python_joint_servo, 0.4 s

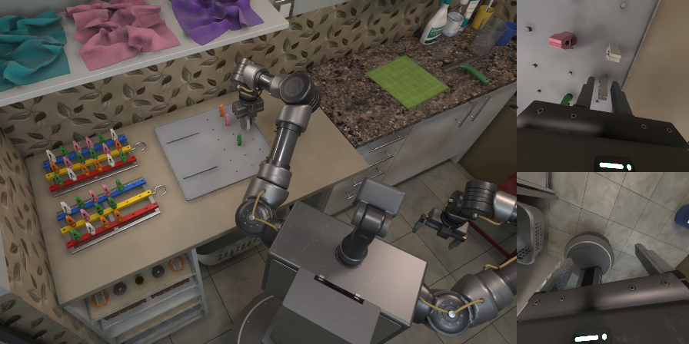R joints 113 40 -95 138 -84 19 -172, 387 -244 882, 0 0 -100, 0 -100 0, 110. L joints 120 2 111 91 67 29 -128, 502 523 895, 0 0 -100, 82 -57 0, 30. Torso joints 573. Base. Camera -390 67 1977, 53 23 -81, 47 -88 6
right.servo_j([1.975, 0.704, -1.654, 2.403, -1.461, 0.339, -3.008])
right.gripper.move(0.110)
left.servo_j([2.089, 0.038, 1.943, 1.580, 1.173, 0.511, -2.228])
left.gripper.move(0.030)
torso.move(0.573)
base.move(0.000, 0.000, 0.000)

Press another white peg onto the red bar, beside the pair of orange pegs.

left.servo_j([2.084, 0.037, 1.943, 1.584, 1.171, 0.503, -2.230])
base.move(0.000, 0.000, 0.001)
